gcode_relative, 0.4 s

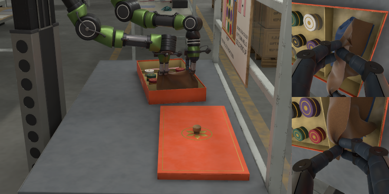R 491 111 944, -19 40 -90, 38 -81 -44, 0, tips 0 -5 142, 12 6 144, -12 7 144. L 619 164 945, -18 40 -90, 39 -81 -44, 0, tips 0 2 144, 12 -6 147, -12 -12 143. Base. Camera 1006 -1650 1480, -30 89 -34, 95 32 -2

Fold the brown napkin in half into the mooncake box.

T1 G91 G1 X-7.1 Y14.0 Z-5.0
T2 G91 G1 X-5.9 Y10.2 Z-8.9 A0.2 B0.5 C0.0 S0.0
